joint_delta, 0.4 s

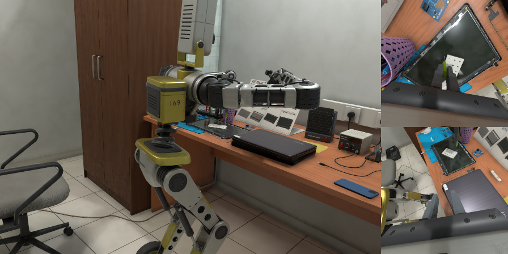R joints 98 54 -90 118 -60 54 -32, 379 -54 997, 0 71 -71, 100 0 0, 30. L joints 72 52 -66 81 -103 98 163, 504 341 865, -1 2 -100, -68 -73 -1, 10. Torso joints 342. Base. Camera -632 -1185 1320, 48 83 -29, 87 -49 4

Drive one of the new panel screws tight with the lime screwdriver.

L500499500500500500500490
